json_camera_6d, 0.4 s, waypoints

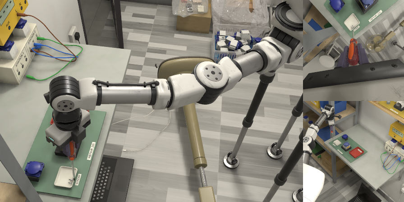R -219 126 958, -11 64 76, 59 -58 57, 22. Base. Camera 1066, 0 -61 -79
{"arm": {"position": [-0.219, 0.126, 0.958], "rotation": [-0.803, -0.511, 0.308, 0.586, -0.578, 0.568], "gripper": 0.022}, "base": [0.000, 0.000, 0.000]}

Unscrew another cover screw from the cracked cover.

{"arm": {"position": [-0.223, 0.097, 0.945], "rotation": [-0.243, -0.763, 0.599, 0.963, -0.113, 0.246], "gripper": 0.000}, "base": [0.000, 0.000, 0.000]}
